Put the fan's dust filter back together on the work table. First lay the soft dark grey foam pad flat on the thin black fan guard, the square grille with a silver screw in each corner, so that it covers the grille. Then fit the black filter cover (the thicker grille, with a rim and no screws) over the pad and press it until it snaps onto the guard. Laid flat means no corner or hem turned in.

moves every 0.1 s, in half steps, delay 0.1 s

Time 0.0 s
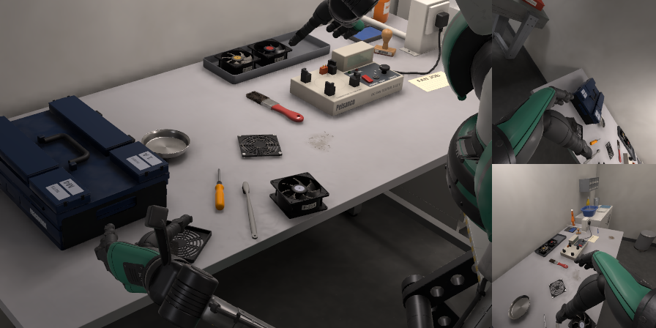C532 R536650611447575538559500581096t515488623i521606624m504606625r487607622l472604602e612578606 L471680491515515598595470491096t515512623i521394624m504394625r487393622l472396602e567696429

hold
Rm500498500
Ri498500500m500481499r500489501l500498501
Ri496500500m500456485r500458494l502476507
Ri495500500m502444462r502436467l506446496
Rm502457456r503448447l507438468
Ri498500500m502481468r502475456l504461454
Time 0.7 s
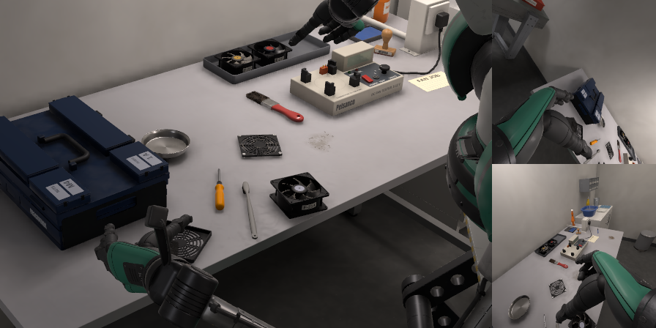C532 R536650611447575538559500581073t515488623i516605624m505548592r489543592l477551599e612578606 L471680491515515598595470491096t515512623i521394624m504394625r487393622l472396602e567696429

Rr501496478l502488462
Rm500499494l500501483
Rm500500495r500501495l501500494
R500502500498500501500
R499510496491502501500
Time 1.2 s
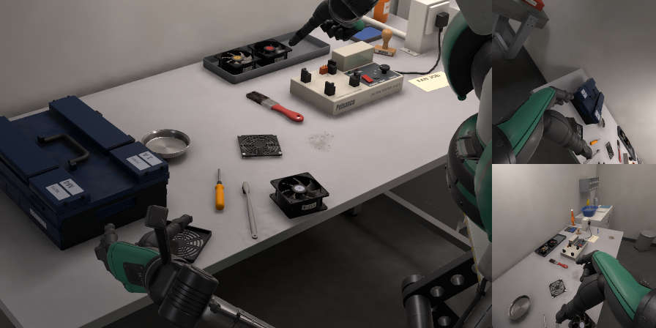C532 R536651611447576538559501581072t515488623i516605624m506544575r490540567l479539560e612578606 L471680491515515598595470491096t515512623i521394624m504394625r487393622l472396602e567696429

R497522488481504503500e501510512
R496538479466508506500e502516518
R491552465452514511500e502526525
R488560450437518513500e505536533
R482562433423524515500e503546541
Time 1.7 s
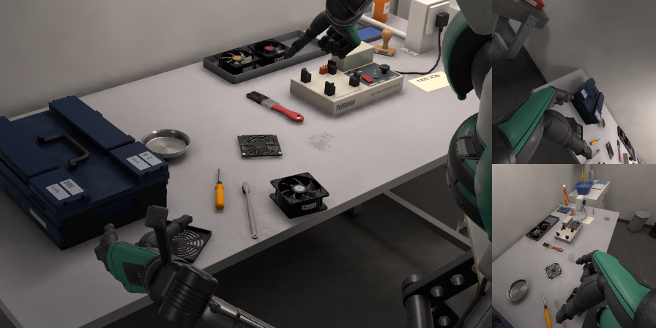C532 R534663601443581513565535567072t515488623i516605624m506544574r490540567l479539560e612583611 L471680491515515598595470491096t515512623i521394624m504394625r487393622l472396602e567696429

R471556413411530518500e505556547
R460546397401538520500e502566549
R448526386389546521500e504578550
R433498381379556520500e503586548
R417470390372566518500e501596548
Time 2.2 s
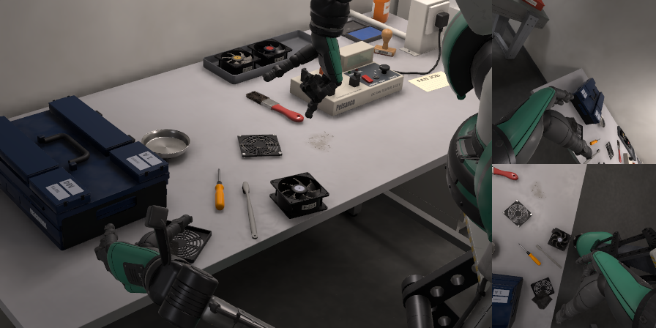C532 R523669576428564474567574496072t515488623i516605624m506544574r490540567l479539560e612599623 L471680491515515598595470491096t515512623i521394624m504394625r487393622l472396602e567696429

R402444411366574512500e496608544
R390426443362582505500e493612536
R381422483360588495500e487620528
R377432524359592483500e485624517
R377460560359592472500
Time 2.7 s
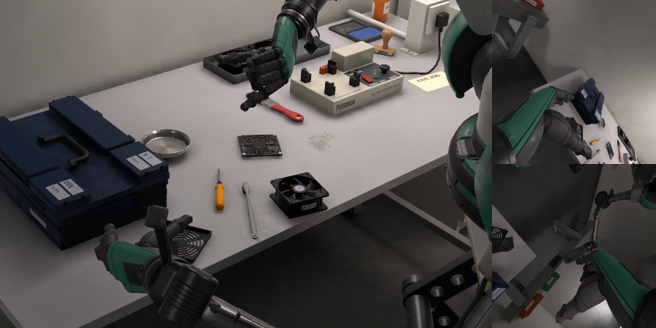C532 R495652566407532481522506403072t515488623i516605624m506544574r490540567l479539560e610626631 L471680491515515598595470491096t515512623i521394624m504394625r487393622l472396602e567696429

R383502585361592461500
R397550595366588450500
R416598587372582438500
R438638563380574431500e469616468
R459662529388564426500e466612460
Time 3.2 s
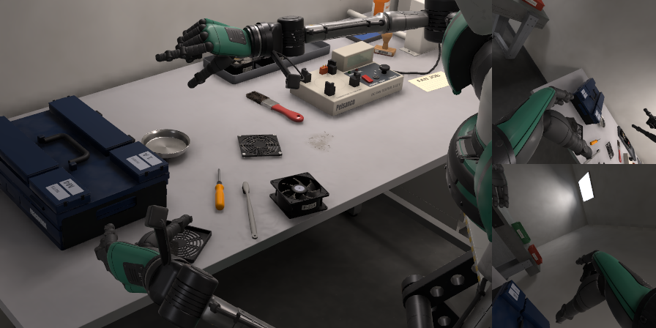C532 R473667587422563494443426465072t515488623i516605624m506544574r490540567l479539560e603653628 L471680491515515598595470491096t515512623i521394624m504394625r487393622l472396602e567696429

R476666492405552426500e462604453
R480638458427538433500e450586449
R480604430447522442500e441570448
R485580412458510448500
R492564402467502454500
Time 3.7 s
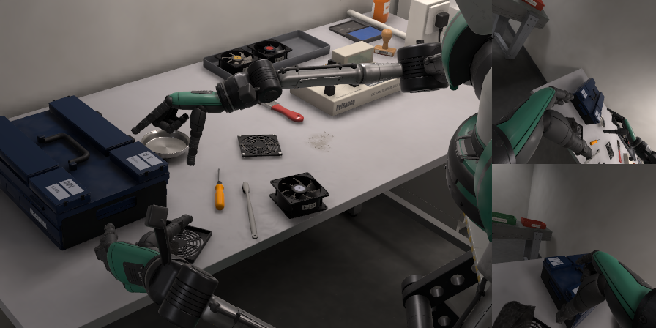C532 R468702573463585462408471525072t515488623i516605624m506544574r490540567l479539560e590674616 L471680491515515598595470491096t515512623i521394624m504394625r487393622l472396602e567696429

R499546405473498460500
R503532411481494467500
R506522426485494474500
R506514443489494481500
R506506465494496487500
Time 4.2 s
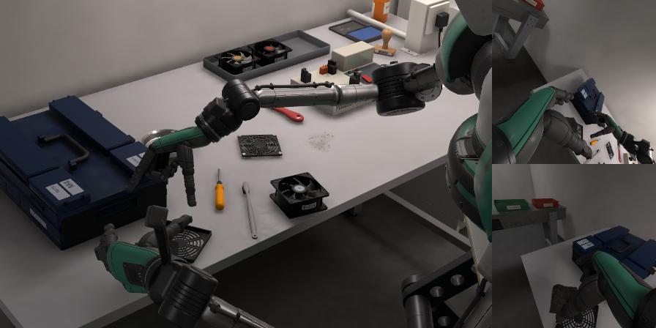C532 R470709555485584448403496523072t515488623i516605624m506544574r490540567l479539560e580679607 L471680491515515598595470491096t515512623i521394624m504394625r487393622l472396602e567696429

hold
R502500496
hold
hold
R497508499t500504501i500497501
R493518500t500509501i500491501
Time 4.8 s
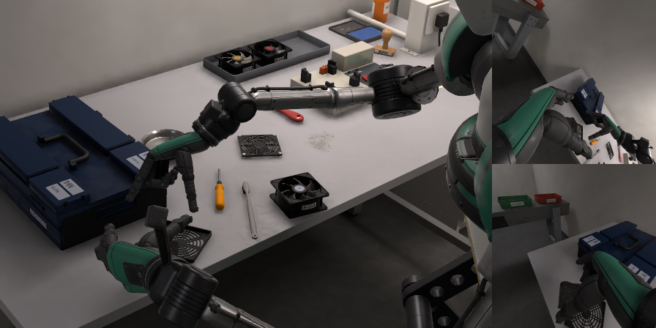C532 R470710552487584447403499522071t515488623i516605624m506544574r490540567l479539560e579679606 L471680491515515598595470491096t515512623i521394624m504394625r487393622l472396602e567696429

R492524498t500511501i500489501
R492524498t500513500i500488500
R492524498t500512500i500487500
R492524498t500513500i500487500
R492524498t500514500i500487500
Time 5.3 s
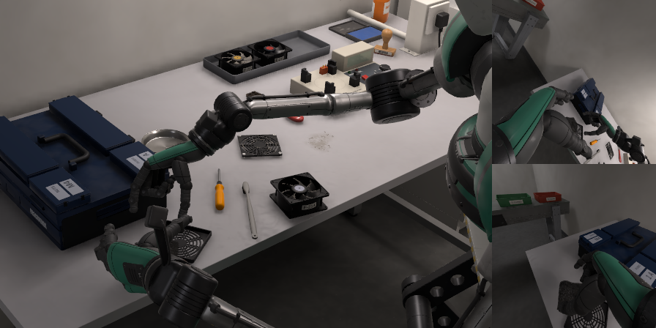C532 R468716552487584447402499522042t515507624i516585625m506544574r490540567l479539560e577681603 L471680491515515598595470491096t515512623i521394624m504394625r487393622l472396602e567696429

R492524498t500513500i500488500
R492522498t500511499i500489499m500500499r500500499l500500499
R492522498498500501500t500498500i500499500m501500500l500501500
R492522498t500501500i500499500
R493522500t501509499i501490499m500500499r500500499
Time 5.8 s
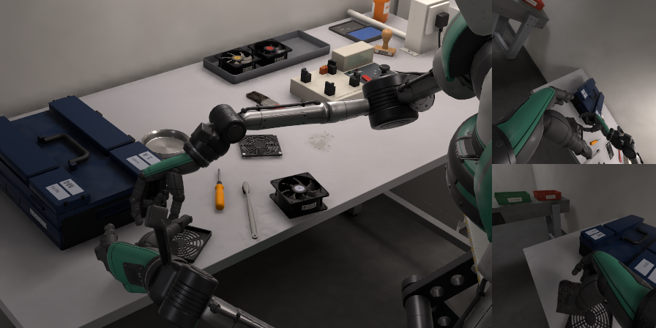C532 R465722552487584447402499522027t515517624i516574625m507544574r490540566l479539559e576682601 L471680491515515598595470491096t515512623i521394624m504394625r487393622l472396602e567696429

R496514501t502527494i503473493m500500497r500500497l500500498
Rt499500500i499501500m499500500r500500501l500499500
Rr500500501
Rt499486503m500500502
Rt500494501
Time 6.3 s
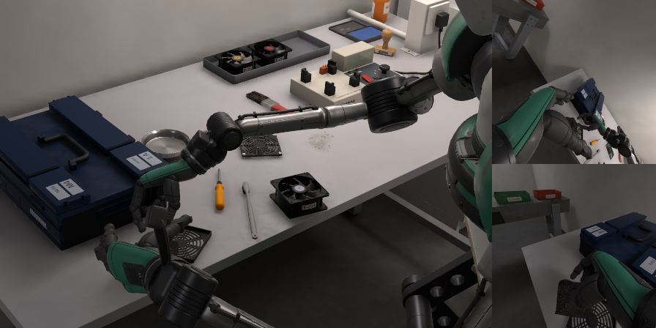C532 R465724552487584447402499522018t515523624i515570625m506544574r490540566l478539559e576683600 L471680491515515598595470491096t515512623i521394624m504394625r487393622l472396602e567696429

R500510500
R500528500
R502540499502500499500
R502540499
R502532499
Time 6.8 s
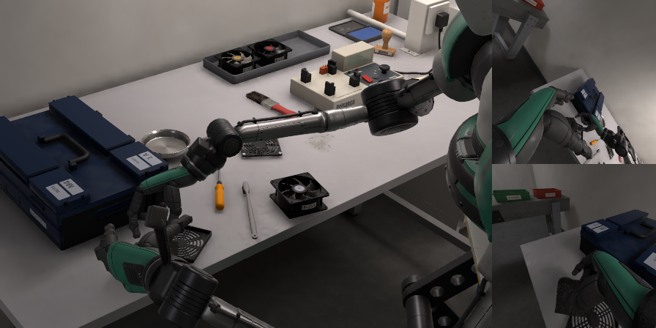C532 R465729552487584447402499522023t515520624i515573625m506544574r490540566l478539559e576684598 L471680491515515598595470491096t515512623i521394624m504394625r487393622l472396602e567696429

R502528499
R500524500
R500524500
R500518500
hold
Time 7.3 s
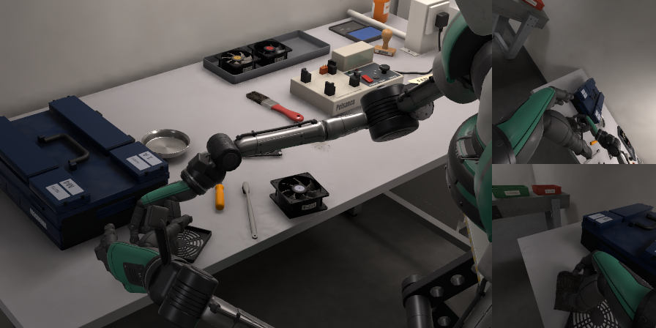C532 R465736551487584447402499522023t515520624i515573625m506544574r490540566l478539559e576686596 L471680491515515598595470491096t515512623i521394624m504394625r487393622l472396602e567696429

hold
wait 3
R500500500
R500502500
R500504500
R500504500
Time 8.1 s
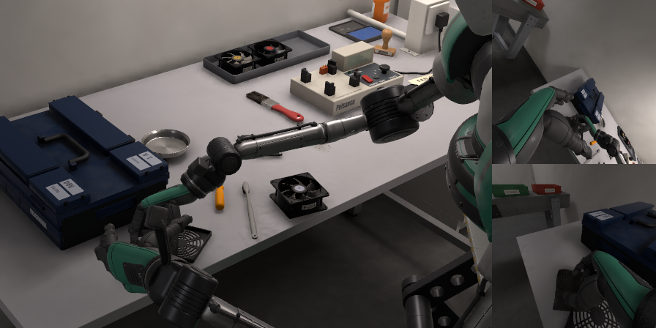C532 R465737551487584447403499522023t515520624i515573625m506544574r490540566l478539559e576686596 L471680491515515598595470491096t515512623i521394624m504394625r487393622l472396602e567696429

R500504500
R500504500
R500504500
R500504500
R500504500
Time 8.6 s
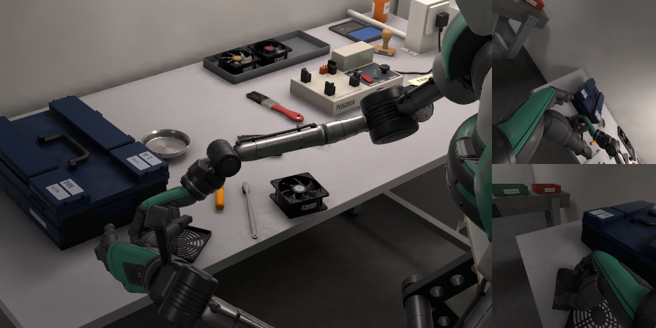C532 R465739551487584447403499522023t515520624i515573625m506544574r490540566l478539559e576686596 L471680491515515598595470491096t515512623i521394624m504394625r487393622l472396602e567696429

hold
hold
Ri500501501
Rt499500500
hold
hold
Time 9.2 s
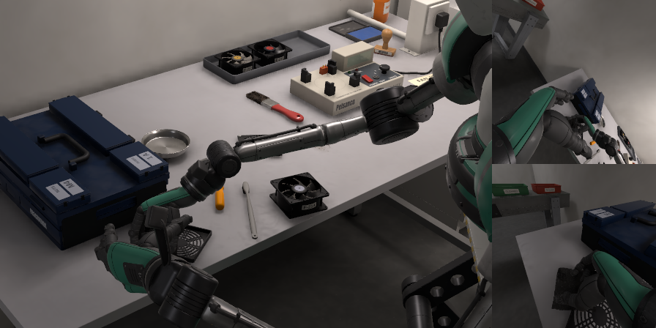C532 R465739551487584447403499522023t515520624i515573626m506544574r490540566l478539559e576686596 L471680491515515598595470491096t515512623i521394624m504394625r487393622l472396602e567696429

R500502500
R500504500
hold
hold
Ri500500499
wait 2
Rt498501500i499501500
R500504500
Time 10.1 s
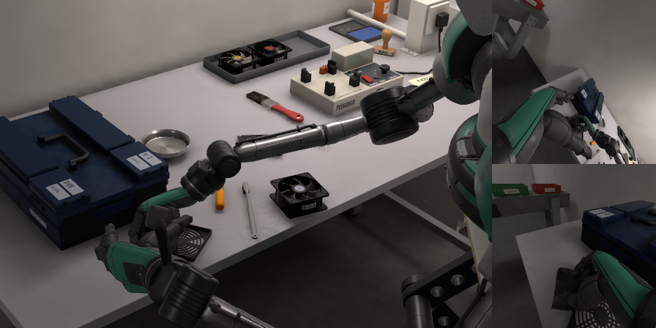C532 R465739551487584447402499522023t516520624i515574625m506544574r490540566l478539559e576686596 L471680491515515598595470491096t515512623i521394624m504394625r487393622l472396602e567696429

hold
Rt499503500i500499500
Rt499505500i500496500
hold
Rt499505500i500496500
Rt499505500i500496500
Rt499505500i500496500
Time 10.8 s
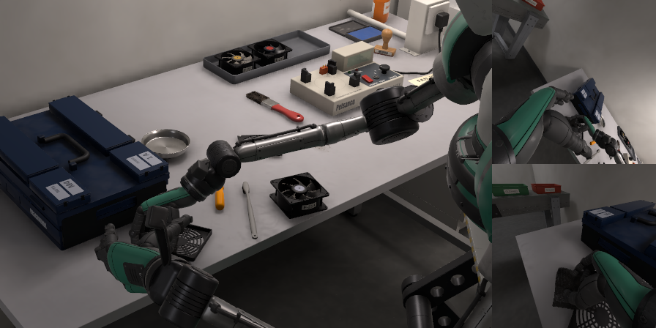C532 R465739551487584447403499522016t516525625i515569625m506544574r490540566l478539559e576686596 L471680491515515598595470491096t515512623i521394624m504394625r487393622l472396602e567696429

Rt499505499i500496500
Rt499505499i500496500
Rt499505500i500496500
R502506499t499503500i500496500
Rt499503500i500496500
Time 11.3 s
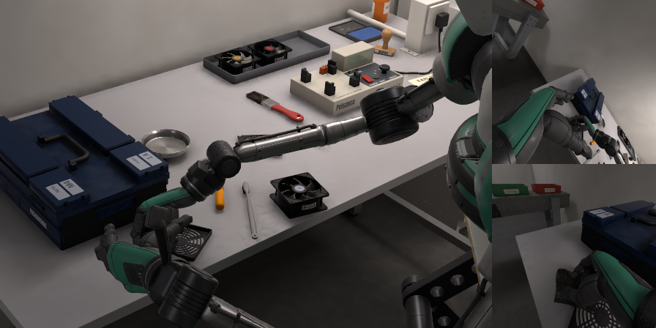C532 R465739551487584447403499522008t516531624i515564625m506544574r490540566l478539559e576686595 L471680491515515598595470491096t515512623i521394624m504394625r487393622l472396602e567696429

Rt499504500i500495500
Ri500495500
R500504500t498505500i500495500
Rt498505500i500495500
R501506502t498506500i500494500
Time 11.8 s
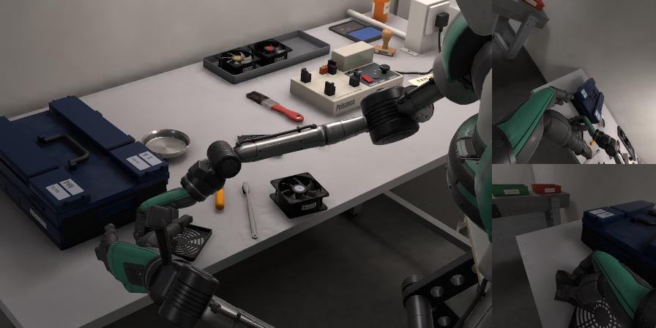C532 R465739551487584447403499522002t516535625i516559626m506544574r490540566l478539559e576686595 L471680491515515598595470491096t515512623i521394624m504394625r487393622l472396602e567696429

Rt499506500i501494500
Rt499507499i501493499
R500504500t498509499i501493499
R500504500t498509499i501493498
Rt498507499i500496499
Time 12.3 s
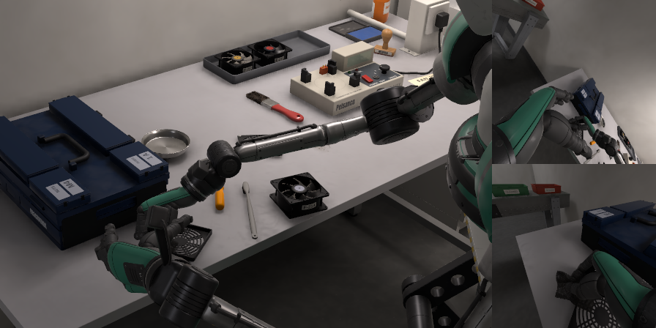C532 R465739551487584447403499522000t517539626i516555626m506544574r490540566l478539559e576686596 L471680491515515598595470491096t515512623i521394624m504394625r487393622l472396602e567696429

Rt499509497i501492498m500500499r500500499
Rt499513495i502487496m500500497r500500497l501501498
hold
Rm500500497r500500497l501501497
Rm500500497r500500497
Rm500500497l500500498
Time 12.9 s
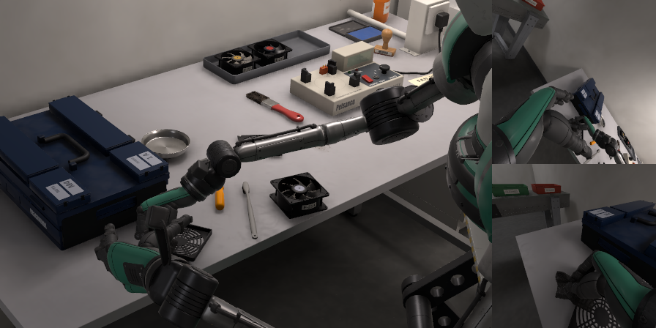C532 R465739551487584447403499522000t517539626i516553626m506544570r490540562l479540556e576686596 L471680491515515598595470491096t515512623i521394624m504394625r487393622l472396602e567696429

Rm500500497r500500497l500500498
Rm500500497l500500498
Rm500500497r500501497l500501498
R500488500m500500497r500501497l500501498
R500464500m500500497l500501498
R502440503500502500500t499512496i502490497m500501498r500501498l500501498
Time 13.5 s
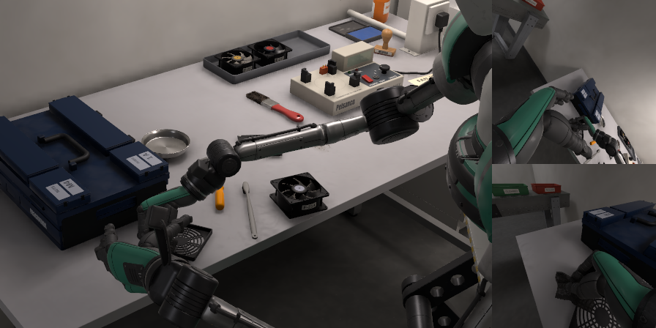C532 R465735552487584447403499522000t516538626i516553626m507544564r490541557l478541552e576686596 L471680491515515598595470491096t515512623i521394624m504394625r487393622l472396602e567696429

R507428510500506500500t499510497i501492498m500501500r500502500l500501499
R515424526500514500500t499509497i501493498m500500502r500501501l501500501
R524424547500524500500m500500503r500500502l501499502
R535432568500534500500t499510497r500499502
R541440583500542500500t499511497i501492498
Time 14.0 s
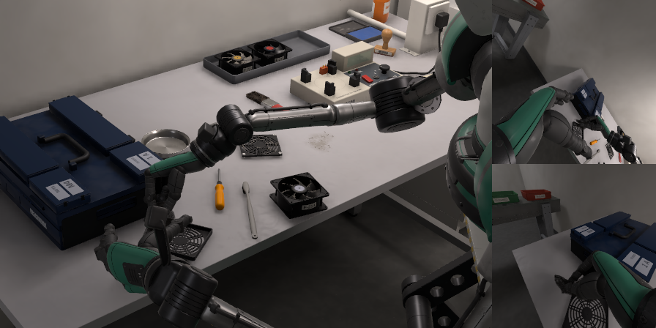C532 R470717562477584451409499541000t516538626i516553626m506544566r490542559l479541553e583683604 L471680491515515598595470491096t515512623i521394624m504394625r487393622l472396602e567696429

R547450592499548498500t500512496i502491497
R549458595499550498500t500513496i502490496m500500499r499501499
R551468598500552500500t500513496i502488496m500500498r499501498l500501499
R550476601500552500500l500501498e556482530
R552482603500552500500m500500498r500501498
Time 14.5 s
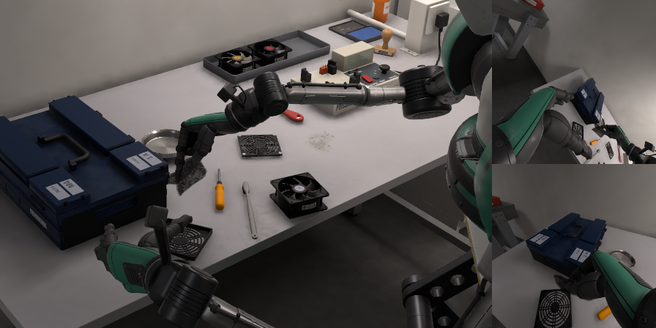C532 R481708584460584463431499572000t515540625i516554626m506545565r490542558l478541553e598680613 L471680491515515598595470491096t515512623i521394624m504394625r487393622l472396602e567696429

R551488605502554499500
R553494604502554499500m500501498l500500499
R553498604502554499500r500500499
R552502603500554500500e533494507
R550506604499554498500e527496504
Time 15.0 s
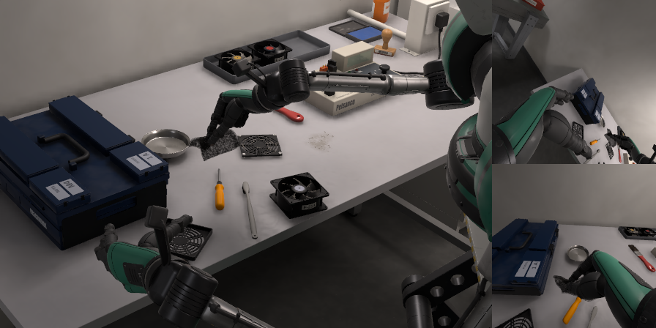C532 R495706613447583487474499597000t515539625i516554626m506545563r490543556l478541551e609678616 L471680491515515598595470491096t515512623i521394624m504394625r487393622l472396602e567696429

R550510604501552497500e523498502
R550516604502550499500e519504497 L500498500
R550524604502550499500e516506494
R549530602502548499500e513508494
R547538599502544499500e509508492
